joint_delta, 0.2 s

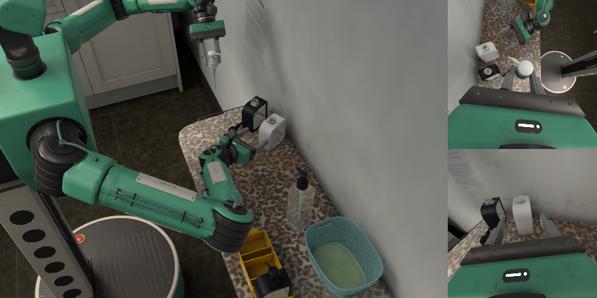R joints 69 35 -110 108 -31 -53 -70, 632 -36 830, 87 45 -20, 46 -89 0, 76. L joints 76 51 -65 102 -65 78 131, 565 161 1029, -10 -64 -76, -99 15 1, 31. Torso joints 594. Base. Camera 235 -1018 1882, 19 67 -72, 94 -34 -6

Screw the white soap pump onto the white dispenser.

L500500500500500500500490 B500500500
